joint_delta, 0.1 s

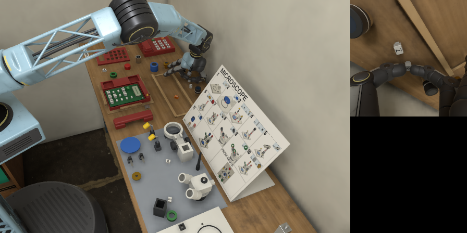R joints 26 69 33 67 -26 49 -111, 914 -84 10, 8 18 -98, -43 89 13, 6, tips 0 -17 158, 30 119 162, 0 12 160, -30 120 161. Torso joints 493. Base. Camera 21 -802 933, 51 46 -72, 70 -71 5

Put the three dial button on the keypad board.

R500500500500500500500498t500501500i500497502m500499499r500498501 B500500500
